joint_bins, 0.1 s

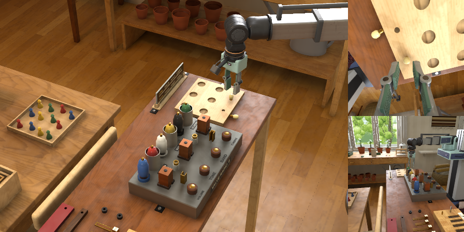R joints -32 91 123 124 0 -91 -42, 648 378 68, 0 0 -100, 96 -27 0, 25. Torso joints 637. Base. Camera 142 1767 1204, 35 -67 -65, -89 -46 -1

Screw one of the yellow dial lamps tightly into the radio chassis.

128 128 128 128 128 128 128 67 128 128 128 128
